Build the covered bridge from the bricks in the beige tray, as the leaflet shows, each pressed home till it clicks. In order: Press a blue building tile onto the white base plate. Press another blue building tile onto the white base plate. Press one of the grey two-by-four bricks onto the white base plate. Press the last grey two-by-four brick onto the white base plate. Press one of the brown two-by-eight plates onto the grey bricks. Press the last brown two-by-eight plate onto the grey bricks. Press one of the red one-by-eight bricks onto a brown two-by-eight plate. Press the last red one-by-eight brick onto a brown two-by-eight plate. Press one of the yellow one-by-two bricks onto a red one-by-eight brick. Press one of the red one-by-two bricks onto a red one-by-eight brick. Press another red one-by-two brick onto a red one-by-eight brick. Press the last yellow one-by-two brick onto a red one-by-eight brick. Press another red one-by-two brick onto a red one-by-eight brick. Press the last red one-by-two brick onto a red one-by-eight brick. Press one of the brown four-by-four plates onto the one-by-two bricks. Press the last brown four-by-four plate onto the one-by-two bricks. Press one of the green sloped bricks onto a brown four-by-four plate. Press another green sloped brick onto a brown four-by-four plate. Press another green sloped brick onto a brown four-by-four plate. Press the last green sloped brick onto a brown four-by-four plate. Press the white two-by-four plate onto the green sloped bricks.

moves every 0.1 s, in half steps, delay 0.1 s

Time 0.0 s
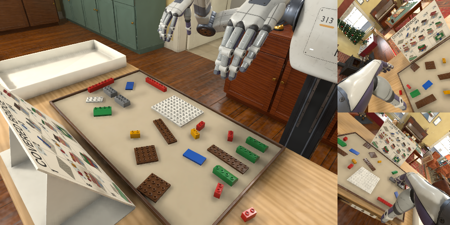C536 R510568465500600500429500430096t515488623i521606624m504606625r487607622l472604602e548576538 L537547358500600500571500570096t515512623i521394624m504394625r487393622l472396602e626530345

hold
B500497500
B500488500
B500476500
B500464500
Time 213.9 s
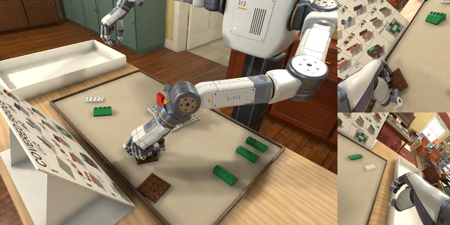C536 R443585489500600501415500447017t515530624i524563625m507563625r490540566l479539560e481546584 L487627368500600500597500526030t516484607i516422609m506456574r490460566l478461559e591570387

Lt499498500i500503499m500500498r500500498l501500499
Lt500495500i501505499m500500497r500500497l501500497
Lm500500497
Lm500500497r500500497l501500497
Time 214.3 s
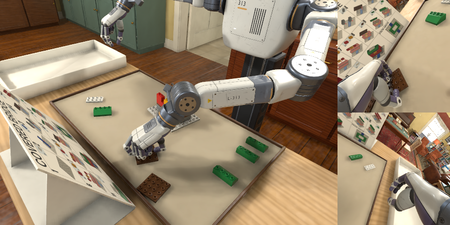C536 R443585489500600501415500447017t515530624i524563625m507563625r490540566l479539560e481546584 L487627368500600500597500526029t516484608i516422609m506456572r490460564l479461557e591570387

Lm500500497r500500497
Lm500500497l501500498
Lm500500497r500500497l500500498
hold
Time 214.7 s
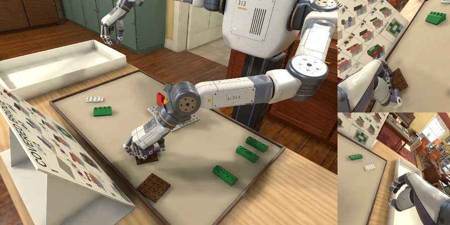C536 R443585489500600501415500447017t515530624i524563625m507563625r490540566l479539560e481546584 L487627368500600500597500526029t516484608i516422609m507456568r490460561l479461555e591570387

L500494500m500500497r500499497l500500498
L500484500
L500468500m500500497r500499498l500499498
L503454503500498500500e506472489
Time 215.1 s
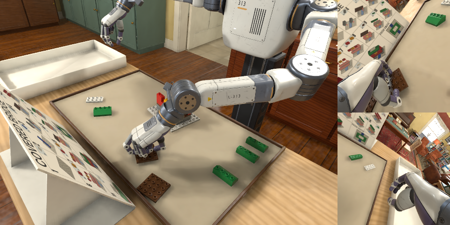C536 R443585489500600501415500447017t515530624i524563625m507563625r490540566l479539560e481546584 L487624368500600500597500526029t516484608i516422609m507456565r490459558l479460552e591569386

L512442519500492500500e518466481
L523436541500486500500m500499498r500499499l500499499e531462475
L538442568500482500500e541472474
L546448587500482500500
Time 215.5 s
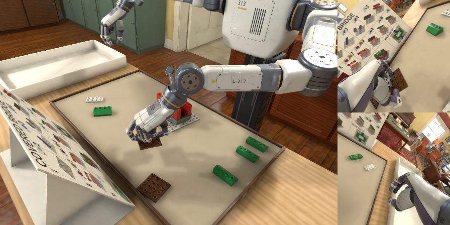C536 R443585489500600501415500447017t515530624i524563625m507563625r490540566l479539560e481546584 L491613375500600499594501534030t516484608i516422609m507455563r490459557l478459551e597562382

L553458600501480499500r499499499l500499500
L556462603501480499500
L556472603501480499500
L556482603501480499500e501492499
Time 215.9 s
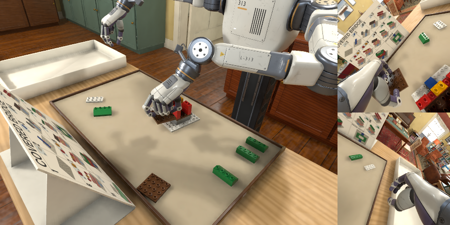C536 R443585489500600500415500447017t515530624i524563625m507563625r490540566l479539560e481546584 L501605395499600499589501546030t516484608i516422609m507455562r490458556l478458551e603560379

L553492598501480499500e496496501
L546498587500484497500e490502504
L534508564500490497500e488508505
L521518541500494497500e487510506
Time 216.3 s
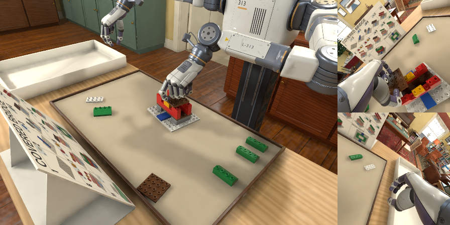C536 R443585489500600500415500447017t515530624i524563625m507563625r490540566l479539560e481546584 L511604412499600499583501555030t516484608i516422609m507455562r490458556l478458551e601560380

L509518519
L503512506
L500506500
hold
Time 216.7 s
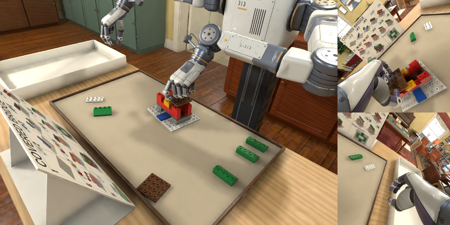C536 R443585489500600501415500447017t515530624i524563625m507563625r490540566l479539560e481546584 L512607414500600500582500557030t516484608i516422609m507455562r490458556l478458551e601562380

hold
hold
L500506500503500500500
L501512499
L501514499
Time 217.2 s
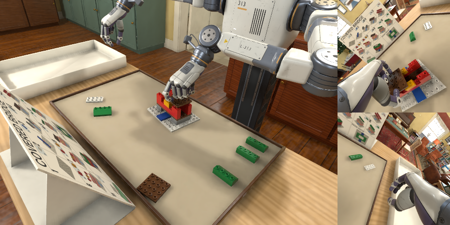C536 R443585489500600501415500447017t515530624i524563625m507563625r490540566l479539560e481546584 L512608414500600501582499557030t516484608i516422609m507455562r490458556l478458551e601563380

L501510499
hold
hold
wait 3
L500512500
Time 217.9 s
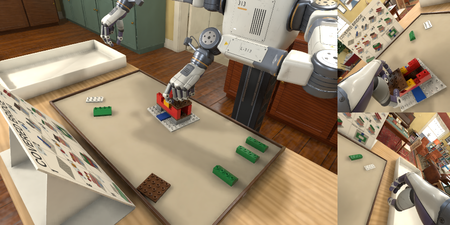C536 R443585489500600501415500447017t515530624i524563625m507563625r490540566l479539560e481546584 L512609414500600501582500557030t516484608i516422609m507455562r490458556l478458551e602563380

L500522500
L501530501
L501536501501498499500
L500536500
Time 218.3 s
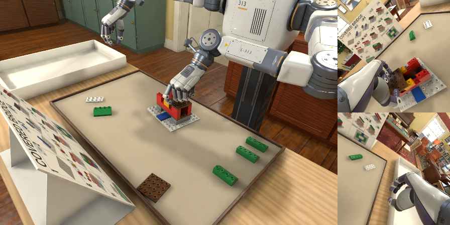C536 R444585490500600500415500447017t515530624i524563625m507563625r490540566l479539560e481546584 L512610414499600501582501557030t515484607i516422608m507455562r490458556l478458551e602564380

L501536499
hold
hold
L500520497
L499504499
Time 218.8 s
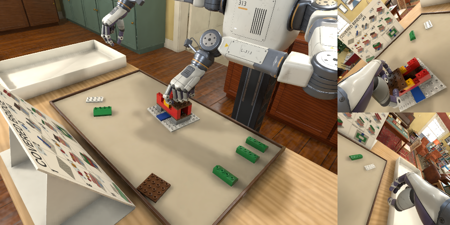C536 R444585490500600500415500447017t515530624i524563625m507563625r490540566l479539560e481546584 L512610414499600501582500557030t515483607i516421607m507455562r490458556l478458551e602565380

L500502500
L500502500
hold
hold
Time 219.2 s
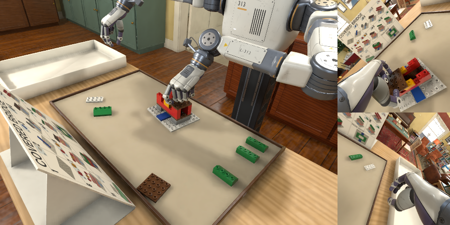C536 R443585489500600501415500447017t515530624i524563625m507563625r490540566l479539560e481546584 L512610414500600501582499557030t515484608i516422608m507455562r490458556l478458551e602564380

hold
L500502500t500497500i500503500
Lt500500499i500501500
L500500500t499502503i499498504
L500496500t500504506i500496507
L503490500
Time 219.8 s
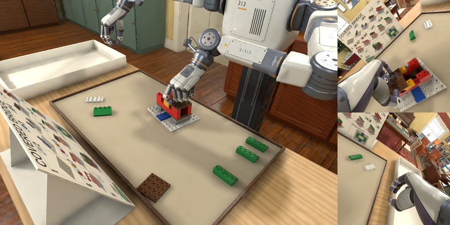C536 R443585489500600500415500447017t515530624i524563625m507563625r490540566l479539560e481546584 L512610414500600501582499557031t515485609i516422610m507455562r490458556l478458551e602564380

L501484499t499502503i500496504e500484497
L499472499t500501501i500497501
L499462499m500501503r500501502l500501501
L501470501t500501500i499499500m500501506r501503503l500500503
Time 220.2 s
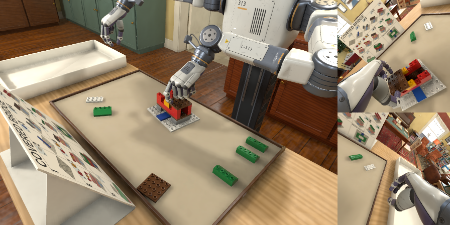C536 R443585489500600501415500447017t515530624i524563625m507563625r490540566l479539560e481546584 L512605414500600501582499557036t515488614i516418615m507455562r490458556l478458551e601561380

L501486501t500502500m500500507r500501506l500501503
Li499499500m500500506r500501504l501502506
Lm500500506r500500503
Lr500500502l500500503
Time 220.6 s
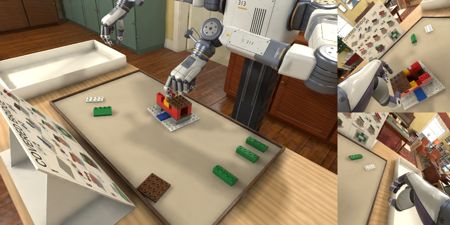C536 R443585489500600501415500447017t515530624i524563625m507563625r490540566l479539560e481546584 L512602414500600501582499557038t515489614i515417615m507456570r490460562l478460556e601560380

R501500499 Lr500500502l500500502
R502500496 L503500497m500500501r500500502 B500501498
R502500490500498500500 L506500495r500500502 B500501496
R501500486 L509500492500498500500r500500502 B500500494
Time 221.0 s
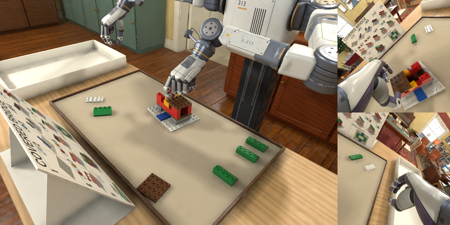C536 R443585489500600500415500448017t515530624i524563625m507563625r490540566l479539560e481546584 L512602414500600501582499557038t515490614i515417615m507456574r490460564l478461559e601560379

R502500482500496500500 L512500489500496500500l501500501 B500500492
R503502479500496500500 L512500486500496500500 B500500490
R503502473500494500500 L516502485500496500500 B500500489
R506500468500494500500 L519502483500494500500 B500500487
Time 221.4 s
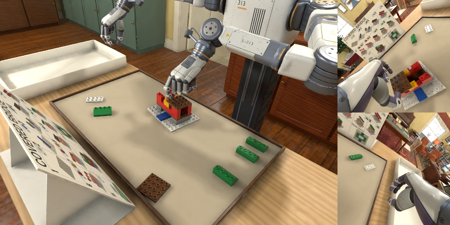C536 R443585490500600501415500448017t515530624i524563625m507563625r490540566l479539560e481546584 L512602414500600501582499557038t515490614i515417615m507456574r490460566l479461560e601560378

R505500463500494500500 L522500480500494500500 B500500485
R506500462500494500500 L522500477500492500500 B500500483
R505500458500492500500 L525500477500492500500 B500500482
R508500455500492500500e483492467 L527500476500492500500e529494490 B500500480
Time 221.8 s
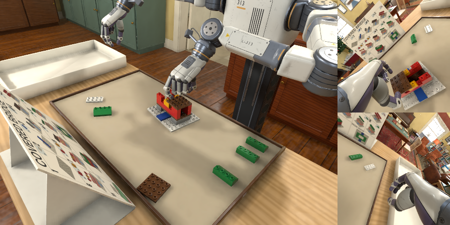C536 R443585490500600501415500448017t515530624i524563625m507563625r490540566l479539560e481546584 L512602414500600501582499557038t515490614i515417615m507456574r490460566l479461560e599560377

R508500452499492501500 L530500473500492500500e530490489 B500500479
R508498449499492501500 L531500472500492500500 B500500478
R507500448500490500500 L533502471500490500500 B500500477
R507500445500490500500 L531498469500490500500 B500500477
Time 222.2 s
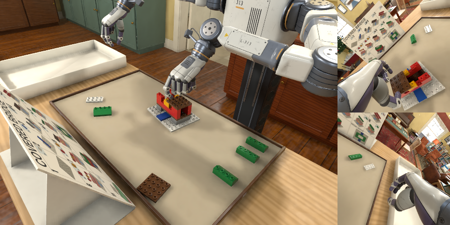C536 R443585490500600500415500448017t515530624i524563625m507563625r490540566l479539560e482545584 L512603414500600501583500556038t515490614i515417615m507456574r490460566l479461560e597559375

R509500444500490500500 L533500468499490499500 B500500476
R510500442500490500500e480492454 L536500468500490500500 B500500476
R509500441500490500500 L536502468500490500500 B500500475
R507500442500490500500 L536500468500490500500 B500500475
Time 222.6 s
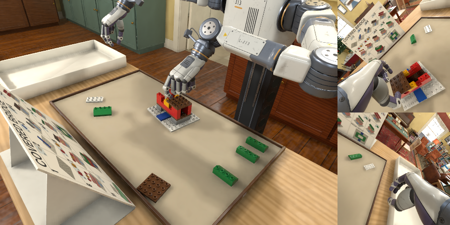C536 R443585490500600501415500448017t515530624i524563625m507563625r490540566l479539560e483544584 L512602415500600501582500557038t515490614i515417615m507456574r490460566l479461560e595559373

R509500444500490500500 L536500468501490499500 B500500474
R509500444500490500500 L534500466501490499500 B500500475
R509500444500490500500 L533500468500490500500 B500500475
R509500444500490500500 L533500468500490500500 B500500476
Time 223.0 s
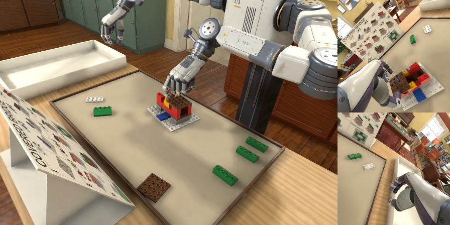C536 R443585491500600501414500449017t515530624i524563625m507563625r490540566l479539560e484544584 L511603415500600502583499556038t515490614i515417615m507456574r490460566l479461560e594559371

R508500447500490500500 L533500471500490500500 B500500477
R507500448499490501500 L533500471499490499500 B500500478
R507500451499492501500e488496465 L531500472499492499500 B500500479
R507500454500492500500e489490467 L528500472500492500500 B500500479
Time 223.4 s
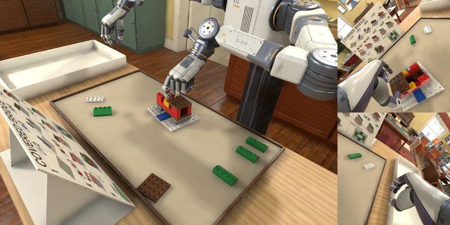C536 R443585491499600501414500448017t515530624i524563625m507563625r490540566l479539560e486544584 L511602415500600501583499556038t515490614i515417615m507456574r490460566l479461560e592558370

R506500456500492500500 L524500476500492500500e530490492 B500500481
R505500461500492500500 L524500479500492500500 B500500483
R505500463500494500500 L521498478500494500500 B500500484
R505500466500494500500 L521500481500494500500 B500500485
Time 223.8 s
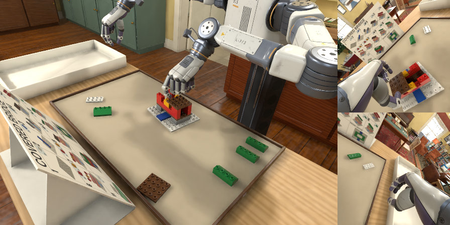C536 R443585491500600501414500448017t515530624i524563625m507563625r490540566l479539560e488543584 L511602415500600501583499556038t515490614i515417615m507456574r490460566l479461560e591557369

R503500470500496500500 L518500484 B500500487
R504500475500496500500 L515500487500496500500 B500500490
R504500480500496500500 L512502486500496500500 B500500492
R502500485 L510502491 B500500493
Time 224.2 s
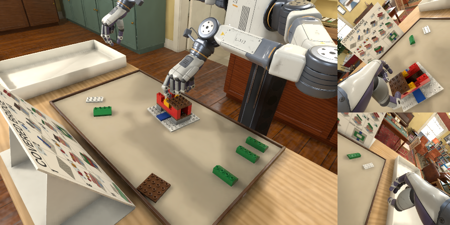C536 R443585492500600501414500449017t515530624i524563625m507563625r490540566l479539560e489543584 L511602415500600501583499556038t515490614i515417615m507456574r490460566l479461560e590556368

R501500489 L507500493500498500500 B500500495
B500500497
R500500497500498500500
hold
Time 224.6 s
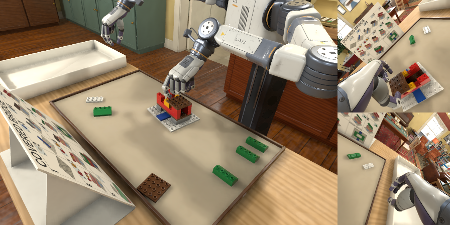C536 R443585492500600501414500449017t515530624i524563625m507563625r490540566l479539560e489543584 L511602415500600501583499556038t515490614i515417615m507456574r490460566l479461560e590556368

hold
hold
L497494484500504500500t500497495i500503495
L492490464500510500500t500496500i500504500l500500499
L486492437500522500500t500498497i500502496l500501500
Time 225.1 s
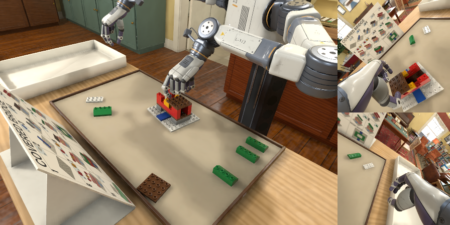C536 R443585492500600501414500449017t515530624i524563625m507563625r490540566l479539560e489543584 L510602414500600501584499554035t515488612i515419612m507456574r490460566l479461560e593555368

L483498418500534500500t500497500i500503499
L480502400500544500500t500493499i501506498m500500497r500499498l500500498
L479506393500548500500t501500500i500501500m499500500r500499500l500499500
L476512390500550503500t501502498i500497499m500500501r500500501
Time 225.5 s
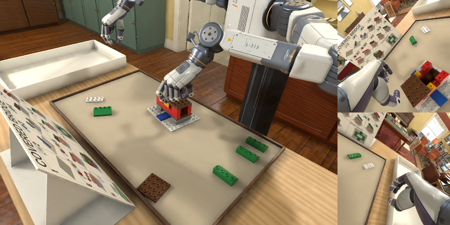C536 R443585492500600501414500449017t515530624i524563625m507563625r490540566l479539560e489543584 L507601397501600501594499533028t515483611i516424611m506456572r490460565l479461559e605553366

L476518390500550503500t500504498l500500501
L476524390500550503500m500500501
L477526391500550503500
L476526393499550501500
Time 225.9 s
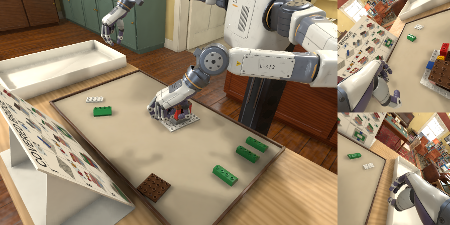C536 R443585492500600501414500449017t515530624i524563625m507563625r490540566l479539560e489543584 L502605376501600501600499499033t515486609i515420610m506456574r490460566l478461560e607554367

L476526390499550501500
L477528394499550501500e430518506
L478526396499548501500
L481524410499542501500
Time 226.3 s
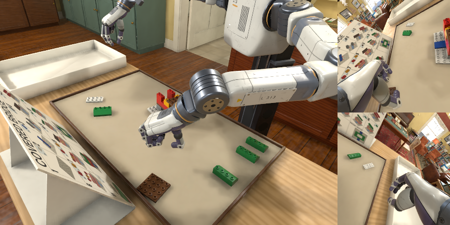C536 R443585492500600501414500449017t515530624i524563625m507563625r490540566l479539560e489543584 L498611355500600501594500466033t515486609i515420610m506456574r490460566l478461560e594558368

L483526424499536501500
L487528444499530501500
L492530464497522500500
L497528481497514500500
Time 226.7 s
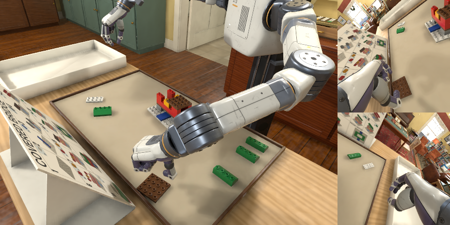C536 R443585492500600501414500449017t515530624i524563625m507563625r490540566l479539560e489543584 L494616341499600501583501445033t515486609i515420610m506456574r490460566l478461560e576561373

L500520492
L502510496
L501504499
hold
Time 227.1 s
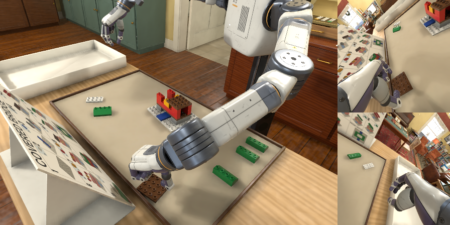C536 R443585492500600501414500449017t515530624i524563625m507563625r490540566l479539560e489543584 L494619339500600500581500441033t515486609i515420610m506456574r490460566l478461560e572562375

hold
hold
L501516499
L501530499
L500538500
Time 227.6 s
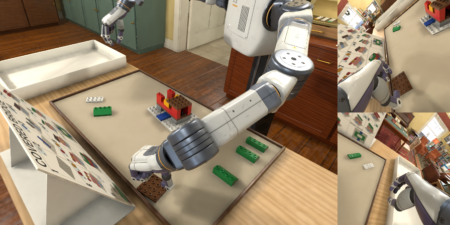C536 R443585492500600501414500449017t515530624i524563625m507563625r490540566l479539560e489543584 L494621339500600500581500442033t515486609i515420610m506456574r490460566l478461560e572563375

L500532500
L500526500
L501516499
L500508500
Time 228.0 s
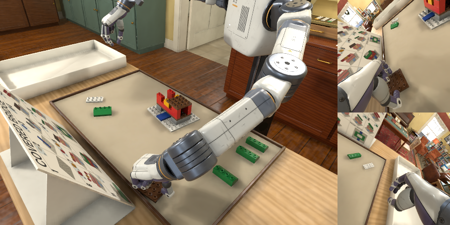C536 R443585492500600501414500449017t515530624i524563625m507563625r490540566l479539560e489543584 L494627339500600500581500442033t515486609i515420610m506456574r490460566l478461560e570566377

hold
hold
Lt501495497i501505497
hold
Li500500499
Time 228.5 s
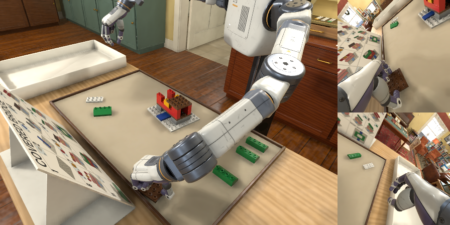C536 R443585492500600501414500449017t515530624i524563625m507563625r490540566l479539560e489543584 L494628339500600500581500442030t516484608i516422608m506456574r490460566l478461560e570566377

Lt500501500i500501500
Lt499498500i500504499m500500498r500500498l501500499
Lt500496500i501507499m500500497r500500497l501500497
Lm500500497
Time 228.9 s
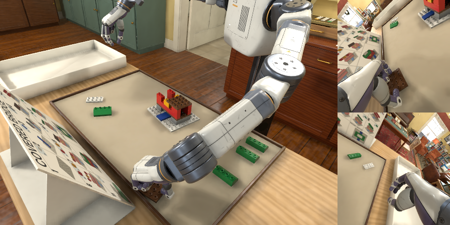C536 R443585492500600501414500449017t515530624i524563625m507563625r490540566l479539560e489543584 L494628339500600500581500442030t516484607i516422608m506456573r490460565l479461559e570566377

Lm500500497r500500497l501500497
Lm500500497r500500497
Lm500500497l501500498
Lm500500497r500500497l500500498
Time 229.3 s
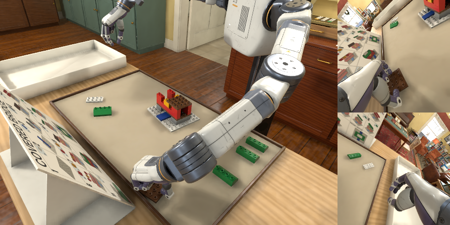C536 R443585492500600501414500449017t515530624i524563625m507563625r490540566l479539560e489543584 L494628339500600500581500442030t516484608i516422608m506456569r490460561l479461556e570566377

L500500500
L500494500m500500497r500499497l500500498
L500484500
L500468500500498500500t501494499m500500497r500499498l500499498
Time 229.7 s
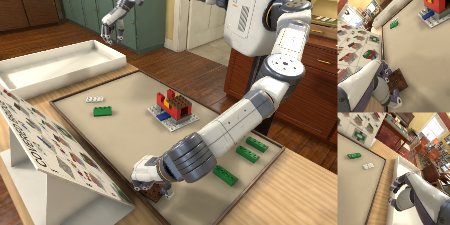C536 R443585492500600501414500449017t515530624i524563625m507563625r490540566l479539560e489543584 L494627339500600500581500442030t516484608i516422608m506456566r490460559l479461553e570565376

L500456503500494500500
L500450518500486500500e560476471
L504452537500478500500m500499499r499499499l500499499
L508458557501472499500
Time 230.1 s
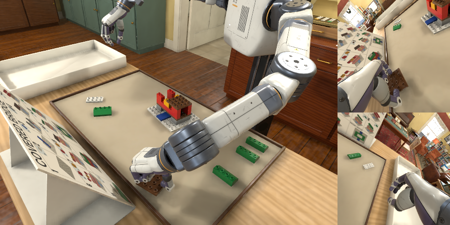C536 R443585492500600501414500449017t515530624i524563625m507563625r490540566l479539560e489543584 L494619341500600499585500447030t516484608i516422608m506456564r491459557l479460552e581561371

L509464578500466500500
L508472598501462501500r500498499l500499500
L508474611501458501500
L509472618501456501500
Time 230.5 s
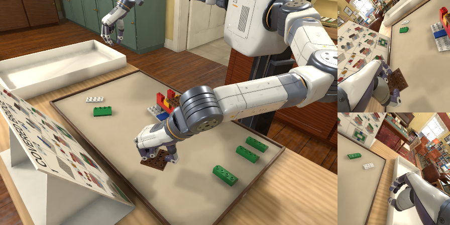C536 R443585492500600501414500449017t515530624i524563625m507563625r490540566l479539560e489543584 L496612357500600499595499468030t516484608i516422608m506455563r490457556l478458551e598557367

L508470619501456501500
L511472620503456500500
L509474618503454500500e501484499
L509476621503454500500
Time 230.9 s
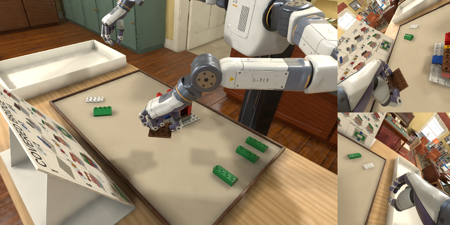C536 R443585492500600501414500449017t515530624i524563625m507563625r490540566l479539560e489543584 L498606380500600499600500498030t516484608i516422608m506455563r490457556l478458551e604554367

L509482621501454499500
L509488621501454499500
L508492619500452500500
L507496615500454500500
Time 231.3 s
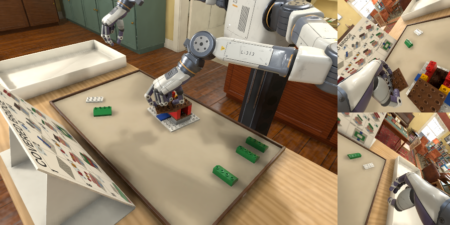C536 R443585492500600501414500449017t515530624i524563625m507563625r490540566l479539560e489543584 L500603404500600500596500528030t516484608i516422608m506455563r490457556l478458551e593554368

L507498609500458500500
L508500592501464499500e402512532
L506508570501476499500e423508529
L503516543501486499500
